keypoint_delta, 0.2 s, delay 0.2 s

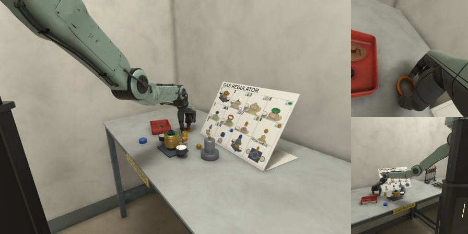R 34 416 1068, 0 100 1, 46 -1 89, 34, tips 19 19 149, 20 91 150, 8 52 80, -13 49 71. Base. Camera 1235, -2 31 95, 100 6 0

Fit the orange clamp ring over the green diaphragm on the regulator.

R499467495507500514493500488t500507499i500494500m500502496r500502497 B500500500
